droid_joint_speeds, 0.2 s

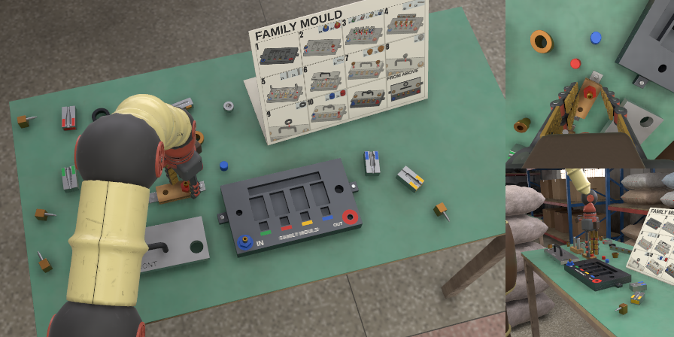R joints 39 29 35 88 0 27 41, 465 -353 39, 0 0 -100, -99 -15 0, 46. Torso joints 284. Base. Camera -99 -149 1433, 33 -23 -91, -56 -83 1

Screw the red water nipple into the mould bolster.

[0.00, 0.00, 0.00, 0.00, 0.00, 0.00, 0.00, 0.89, 0.000, 0.000, 0.000, 0.00]
